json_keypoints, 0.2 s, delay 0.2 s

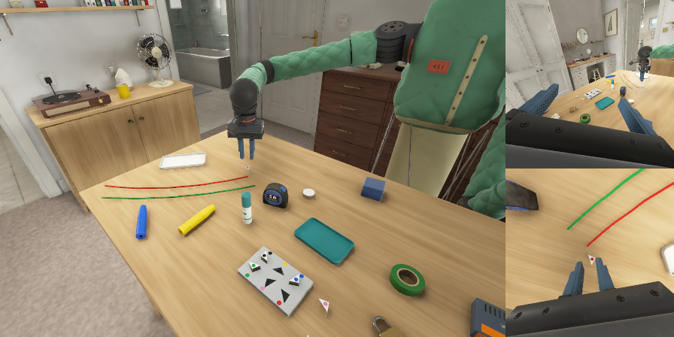R 777 -437 80, 0 0 -100, 50 -87 0, 23. L 639 200 319, 76 -65 -7, -62 -69 -37, 110. Camera 1304 53 498, -63 -55 -55, -65 76 -3
{"right": {"points": [776.2, -436.7, 200.2, 766.0, -418.3, 80.1, 787.3, -455.3, 80.2]}, "left": {"points": [547.7, 277.4, 327.5, 598.5, 155.1, 294.6, 679.3, 244.8, 342.9]}}

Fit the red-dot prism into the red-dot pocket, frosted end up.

{"right": {"points": [766.4, -446.8, 163.4, 754.7, -429.2, 43.3, 778.1, -464.9, 43.4]}, "left": {"points": [548.4, 277.4, 327.0, 599.3, 155.1, 294.1, 680.0, 244.9, 342.4]}}
